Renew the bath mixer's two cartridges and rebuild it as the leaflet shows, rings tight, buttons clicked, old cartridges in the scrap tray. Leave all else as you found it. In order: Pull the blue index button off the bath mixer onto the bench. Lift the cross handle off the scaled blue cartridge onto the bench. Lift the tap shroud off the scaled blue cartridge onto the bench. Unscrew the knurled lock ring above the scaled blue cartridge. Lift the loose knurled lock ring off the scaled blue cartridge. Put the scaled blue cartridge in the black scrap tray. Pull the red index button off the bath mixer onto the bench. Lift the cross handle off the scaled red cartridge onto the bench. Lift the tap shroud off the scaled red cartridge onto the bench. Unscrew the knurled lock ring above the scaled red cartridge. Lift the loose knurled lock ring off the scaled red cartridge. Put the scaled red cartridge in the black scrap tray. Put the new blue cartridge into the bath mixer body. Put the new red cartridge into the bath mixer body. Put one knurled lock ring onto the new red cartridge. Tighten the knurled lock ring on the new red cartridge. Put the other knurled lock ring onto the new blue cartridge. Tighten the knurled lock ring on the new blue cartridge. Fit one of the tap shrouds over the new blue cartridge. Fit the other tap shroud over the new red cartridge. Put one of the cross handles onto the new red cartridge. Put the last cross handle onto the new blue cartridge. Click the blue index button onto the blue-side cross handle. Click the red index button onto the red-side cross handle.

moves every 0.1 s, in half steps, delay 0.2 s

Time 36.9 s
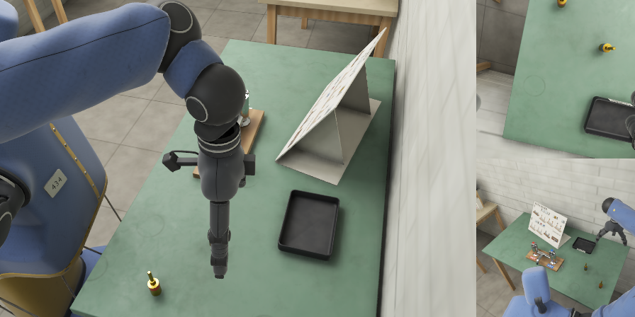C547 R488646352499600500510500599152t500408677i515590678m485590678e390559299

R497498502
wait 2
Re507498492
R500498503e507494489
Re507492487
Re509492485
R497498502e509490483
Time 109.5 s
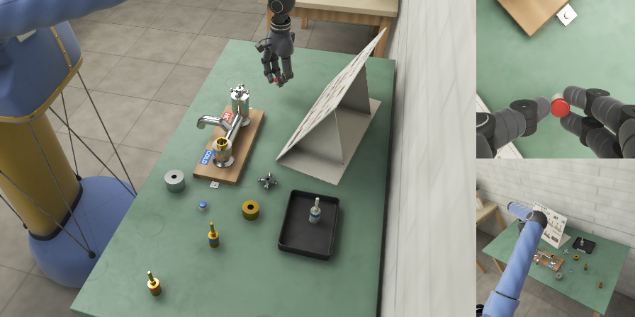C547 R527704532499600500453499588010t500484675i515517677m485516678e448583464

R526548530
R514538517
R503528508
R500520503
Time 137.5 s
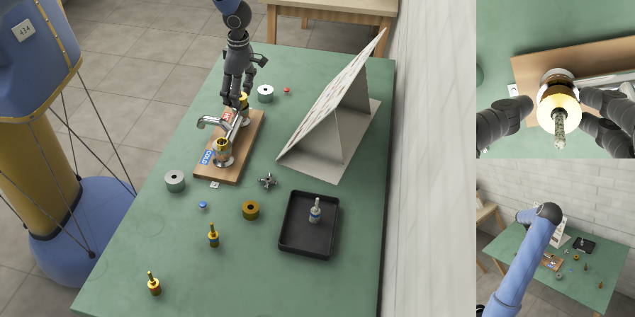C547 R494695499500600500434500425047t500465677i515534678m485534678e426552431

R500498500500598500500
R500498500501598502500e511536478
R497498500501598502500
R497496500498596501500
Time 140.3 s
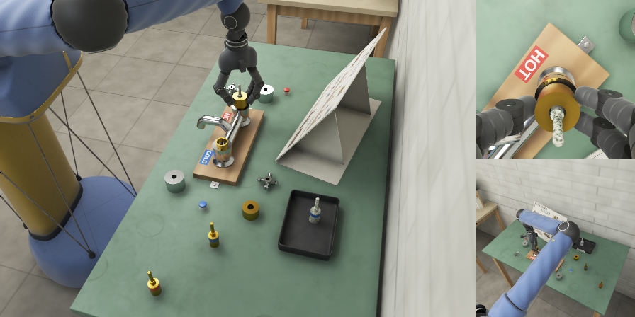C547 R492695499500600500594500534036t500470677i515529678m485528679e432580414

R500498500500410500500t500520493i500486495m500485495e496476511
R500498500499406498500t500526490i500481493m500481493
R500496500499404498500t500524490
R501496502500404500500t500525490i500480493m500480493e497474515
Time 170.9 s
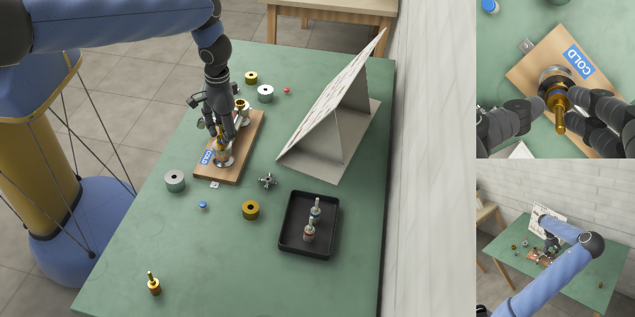C547 R480688456500600501454499589027t500474676i515525678m485523678e405566384

R491446479
R484468451498500501500
R476488427
R470500411e446510448
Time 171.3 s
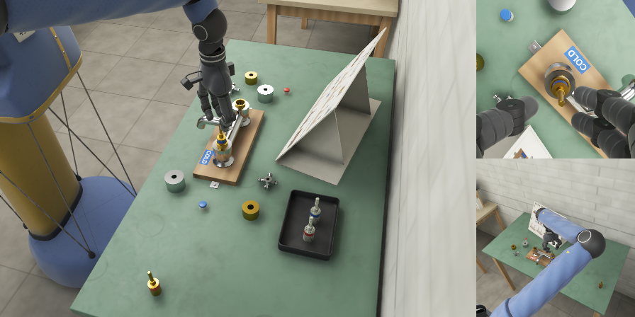C547 R479675452501600500454500589035t500470676i515528678m485528678e398561382

R466506407e443514448
R468510408e445522447
R468512408e445524450
R468514408e444524452
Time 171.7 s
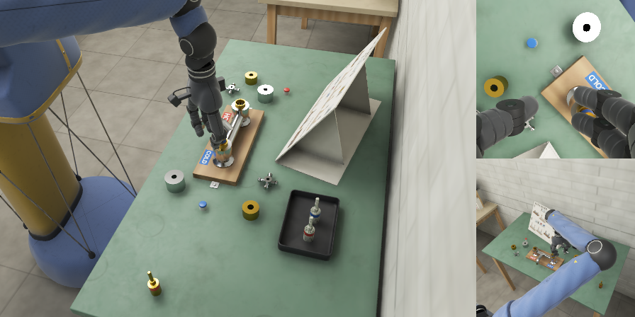C547 R472676432500600501454500589035t500470676i515528678m485529678e384564369

R468516408e445528454
R469516407e446526458
R468516408e446526461
R469516410497498500500e447528463
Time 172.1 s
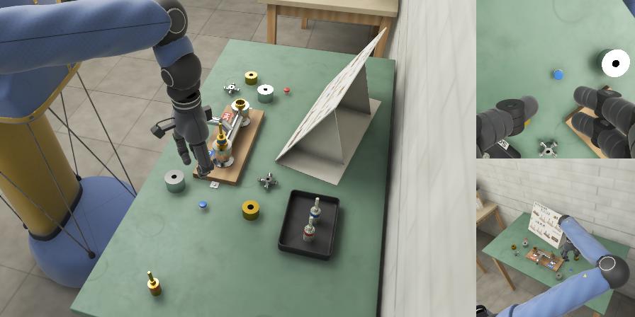C547 R466679411500600501454499589036t500470676i515528678m485529678e371569359

R468518408e450530466
R468518408e449530469
R468518408e451532470
R468518408e453530473
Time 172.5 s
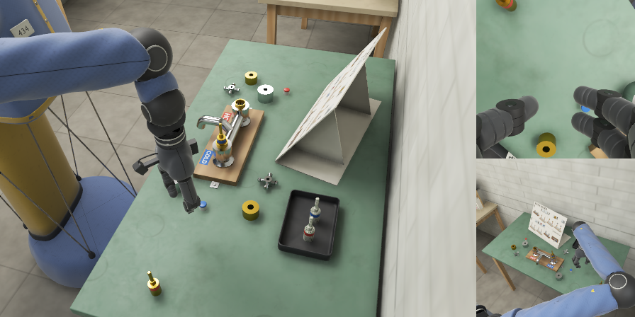C547 R459684390500600501453500588036t500470676i515528678m485529678e358575351

R469520410e459530477
R470520414e460530478
R472516423e466524483
R478512443e477520487
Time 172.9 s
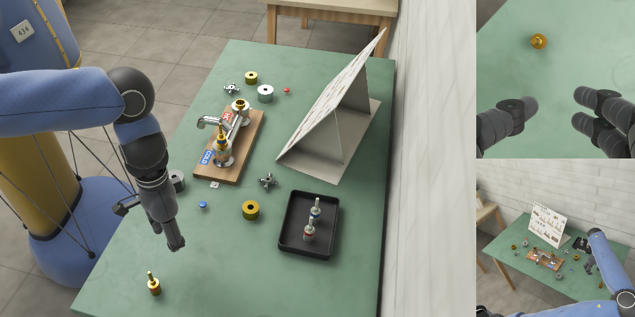C547 R452689369500600501453499588036t500470676i515528678m485529678e347581345

R487506464
R493500485
hold
hold
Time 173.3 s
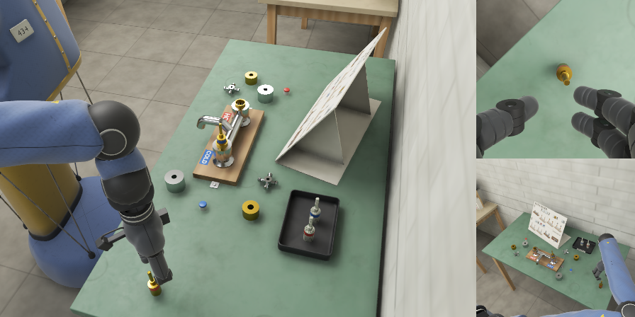C547 R448692357500600501453500588036t500470676i515528678m485529678e343584343

hold
R482502507
R466512509
R472540507
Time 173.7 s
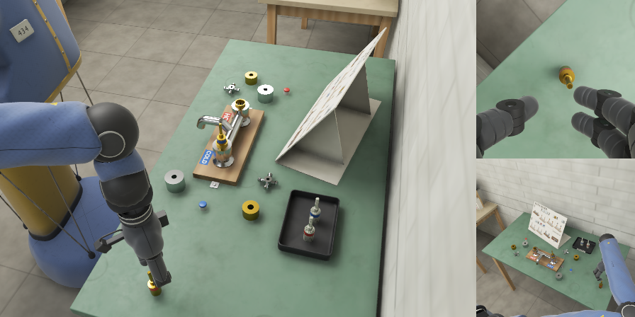C547 R448692357500600500453500588036t500470676i515528678m485529678e342584343

R488568504e509526495
R498578504e518532496
R500568503e511548491
R497550502e507544492
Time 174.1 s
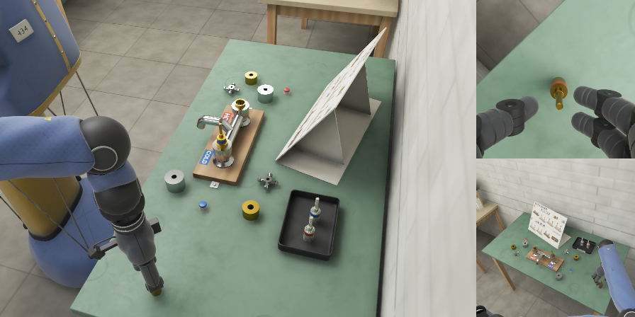C547 R444704358500600500453500588036t500470676i515528678m485529678e342590341

R496530501
R498510504
hold
hold
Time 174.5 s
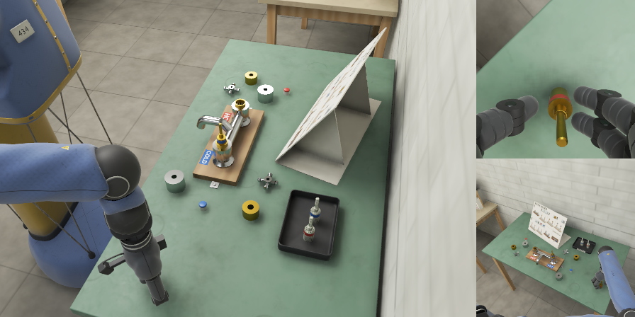C547 R444714358500600500453500588036t500470676i515528678m485529678e342595340

hold
Rt500503500i500496500m500497500
Rt500511500i500488500m500489500
Ri500489500
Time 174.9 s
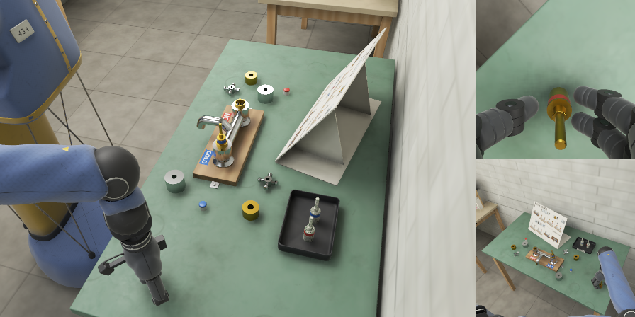C547 R444714358500600500453500588034t500471676i515527678m485528678e342596340

R497496502t500502500i500498500m500498500
Rt500510497i500492497m500492498
Rt500517492i500486494m500487495
R500494503t500512496i500490497m500491497
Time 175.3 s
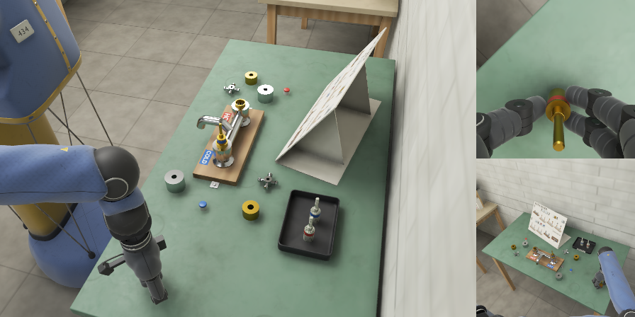C547 R444714358500600500453500588017t500480676i515519678m485519677e342596340

R499478506t500511496i500489497m500491497
R502458512t500514495i500487496m500489496
R509442534t500516494i500486495m500487496
R518432558t500517493i500485494m500487495
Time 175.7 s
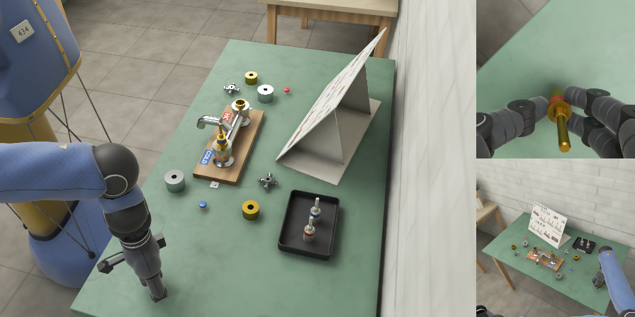C547 R444710359501600500453500588013t500482675i515517678m485518677e341595340

R527432576t500518491i500484493m500485494e541460519
R530438586t500519491i500483493e550456524
R531444590t500520491i500482493m500484494e554462526
R529450592e554468526
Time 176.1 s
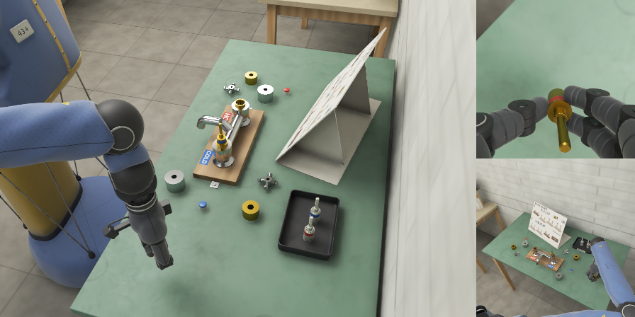C547 R449696374501600499453501588012t500483675i515517677m485517677e348586344

R531452593i500483493e555468528
R529454594t500519492e555468530
R530456596e557468534
R532458598e557468536
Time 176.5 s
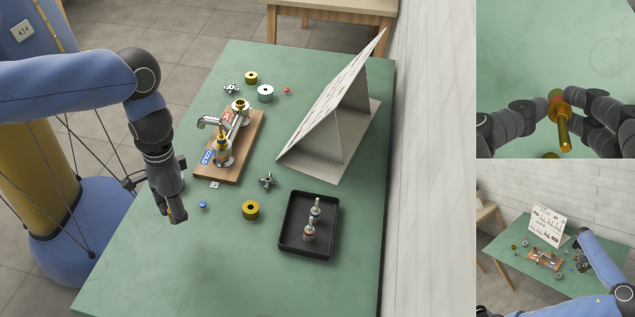C547 R456686394500600499453501588012t500483675i515517677m485517677e360577351

R532462598e560472540
R533464596t500518492i500484494m500486494e559470542
R533464596503500500500e556448555
R533464599t500517493i500485494m500486495e555446559
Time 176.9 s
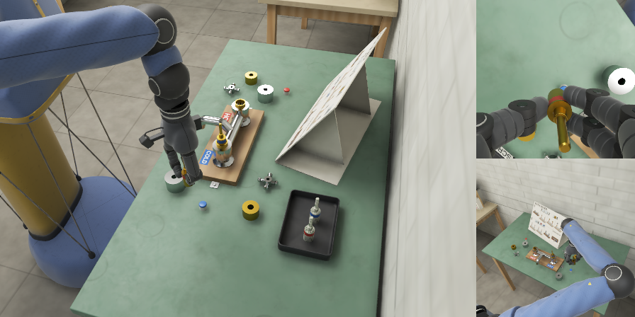C547 R464678415500600499453501588012t500482675i515517677m485517677e374569360

R531468600e558464556
R533470599e558478554
R533474599e558484554
R533476599e558486556
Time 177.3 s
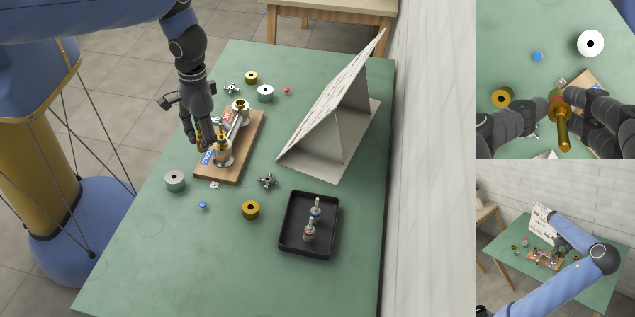C547 R471672437500600499453500588012t500482675i515517678m485517677e387559374

R533478602e560488559
R533482602e560490562
R533486602t500516493m500487495e559494565
R533490602i500486495e558498566
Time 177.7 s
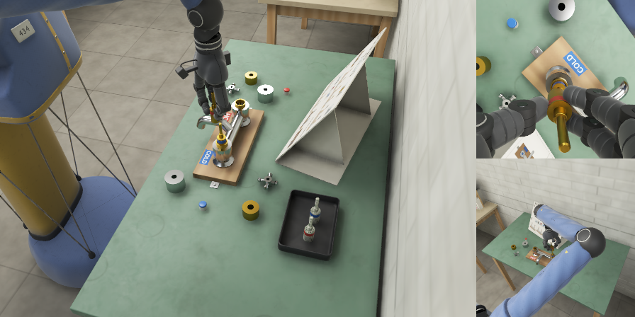C547 R479668459500600499453500588012t500482675i515517678m485517677e401555389

R533498602e558502569
R533506602e558508569
R531518600e559518568
R531532593e557526565
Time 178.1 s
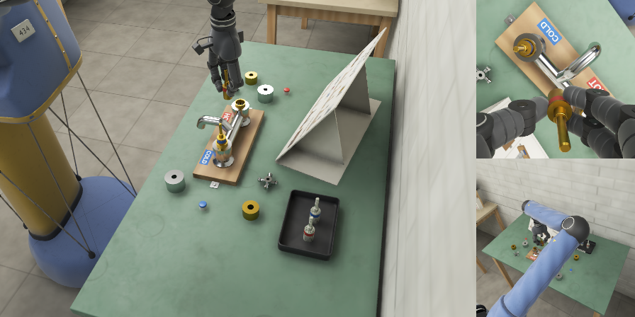C547 R487668481499600499453500588012t500482675i515517678m485517677e414554405

R523554574e553538550
R515566552e545546534
R507558528e530540515
R500542510e516532498
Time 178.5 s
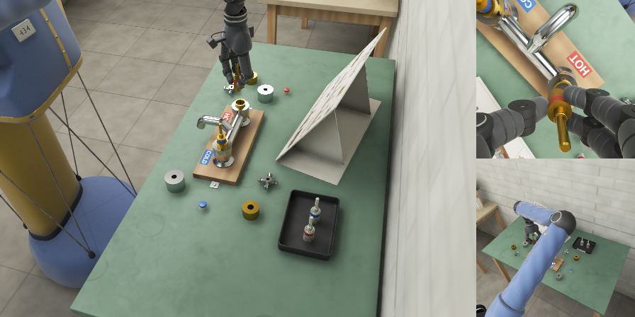C547 R493679497499600499453500588012t500482675i515517678m485517677e426561418

R497520502e508518494
hold
hold
hold
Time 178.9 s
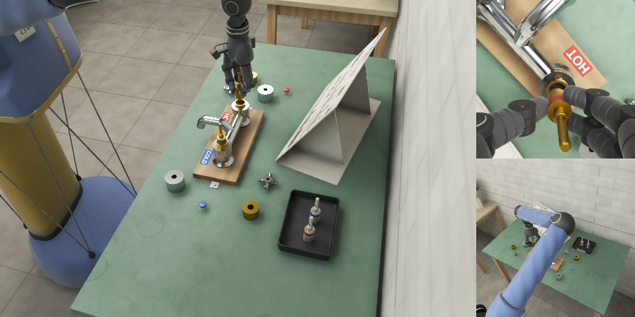C547 R493685498500600500453500588012t500482675i515517678m485517677e428564419

R502502499505500503500
R502508496509500505500
R499514496508500504500
R497516500
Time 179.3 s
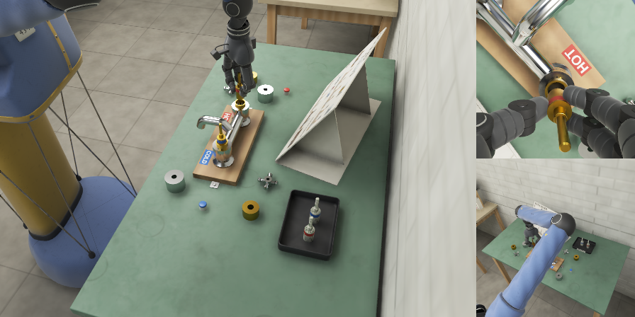C547 R494686498498600503453496588012t500482675i515517678m485517677e428566416

R498518504
R497520505
R498520504
R498520501
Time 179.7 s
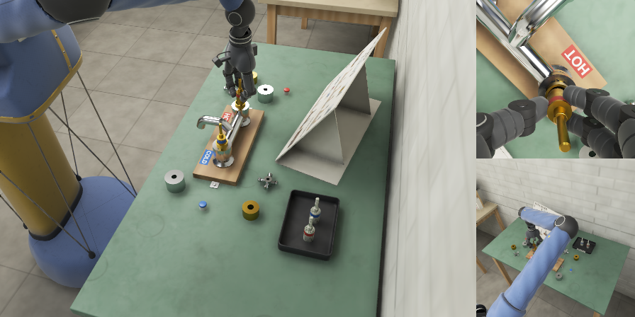C547 R493691498497600505453494588012t500482675i515517678m485517677e429570415

R498510501
R498502501
hold
Rt500515494
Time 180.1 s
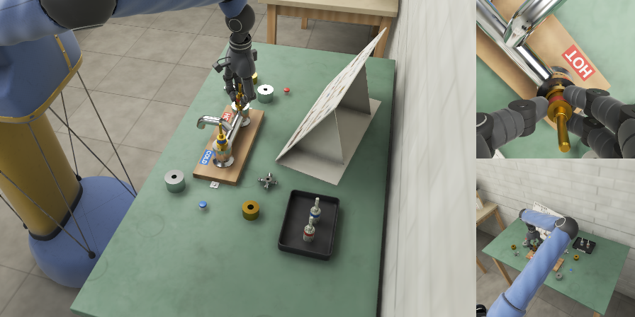C547 R493694498497600505453494588012t500482675i515517678m485517677e430572415

Rt500511496i500489496m500490497
Rt500504499i500496499m500497499
Rt500499500i500501500m500501500
R498498501500502500500t500498500i500502500m500502500
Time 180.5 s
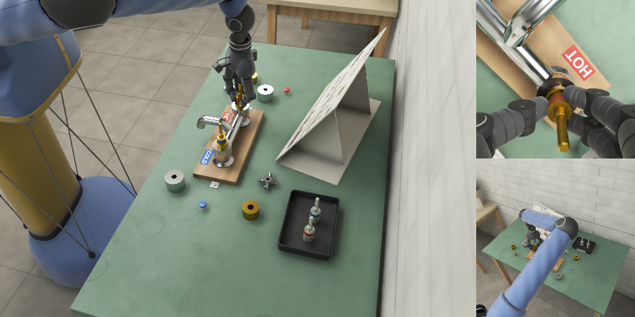C547 R493694498497600505453494588013t500482676i515517678m485518678e430572415

R498494501t500497500i500503500m500503500
R498480504495502497500t500496500i500504500m500504500
R498460507489500493500t500488500i500514500m500513500e497464528
R498436514t500485501i500517500m500516500e492454529
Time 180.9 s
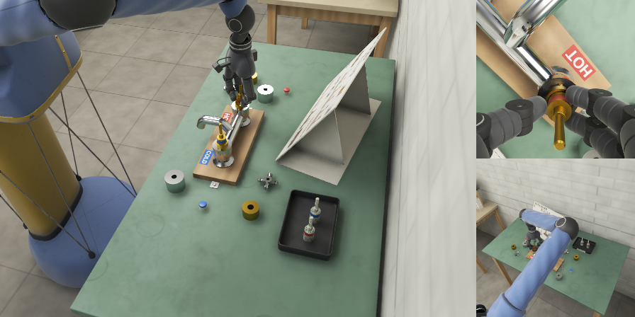C547 R494693498498600504454496589021t500478676i515521678m485521678e429571415

R500420526496500498500t500488500i500512500m500512500e491456527
R506432549t500494500m500505500e504468543
R510458574e520486563
R514490591e534506575
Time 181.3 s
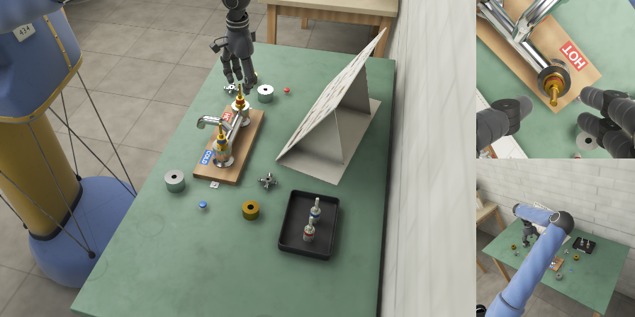C547 R494678503501600500454500589050t500463676i515536678m485536678e428561422

R513518597e539520578
R512536595500498500500e541530577
R511542591e539536574
R510548587e536540571
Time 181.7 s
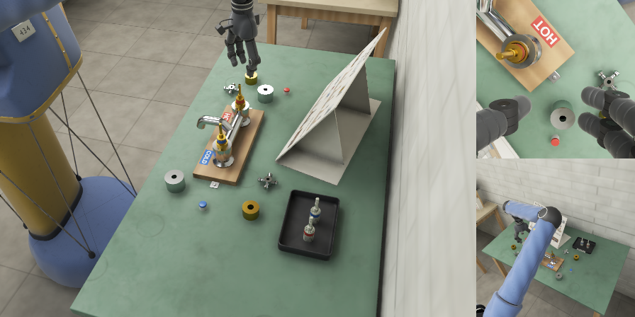C547 R498681523500600499453500588051t500463676i515536678m485536678e435563440

R510554584e535546569
R510558584e533550571
R509558582e529550572
R509558575e525550567
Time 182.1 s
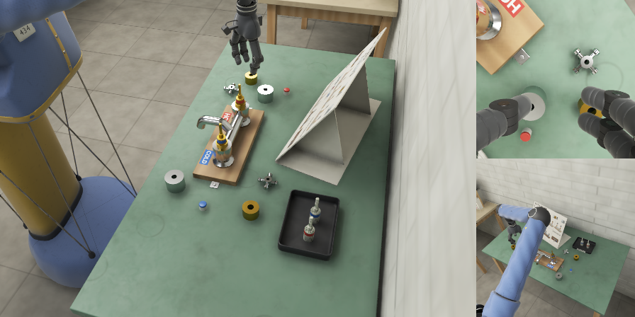C547 R501693542500600499453500588051t500463676i515536678m485536678e443572457

R507554566e522548559
R506540549
R503526533502498499500
R501510517
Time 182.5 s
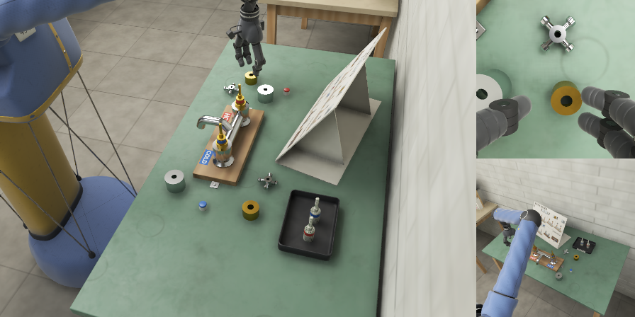C547 R503705556500600499453500588051t500463676i515536678m485536678e447581470

hold
R497498500
hold
hold
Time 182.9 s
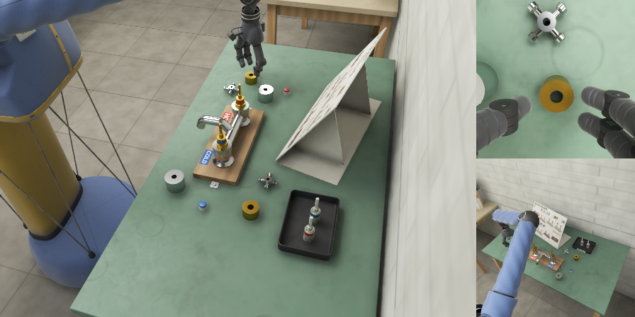C547 R503707558500600500452500588051t500463676i515536678m485536678e448582472

hold
R498512501
R500526500
R500534500
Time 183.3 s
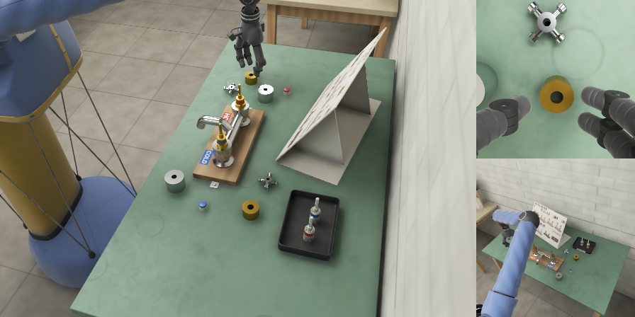C547 R503708558500600500452500588051t500463676i515536678m485536678e448583471

R498536501
R498530501
R498522501
hold
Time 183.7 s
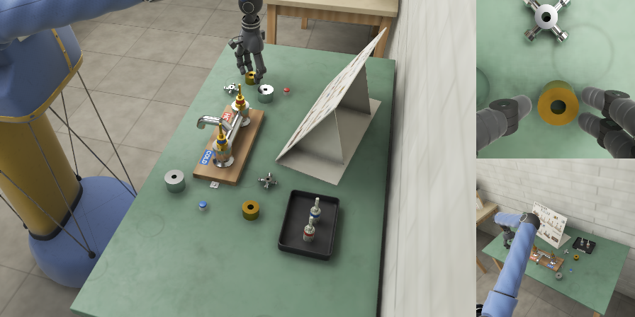C547 R503716558500600500452500588051t500463676i515536678m485536678e450589472

R497500502
hold
R498498501
hold
